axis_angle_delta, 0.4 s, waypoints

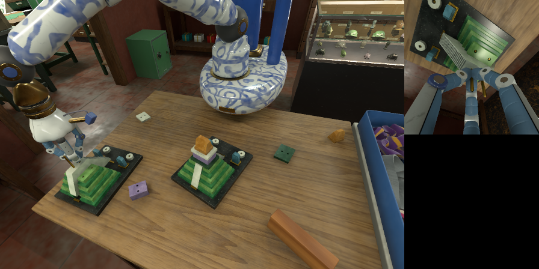R 600 -285 936, 3 0 -100, 100 3 3, 0, tips 0 -7 147, 6 4 146, -8 4 146. Base. Camera 777 189 1318, -65 -31 -69, -37 93 -7

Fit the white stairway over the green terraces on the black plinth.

position: -0.1 0.0 -0.8; rotation: -0.41 -0.91 -0.02 0.1; thumb: -0.1 1.1 -0.6; index: -1.1 -0.7 -0.7; middle: 1.4 -1.0 -1.0
base: 0.0 0.0 0.0
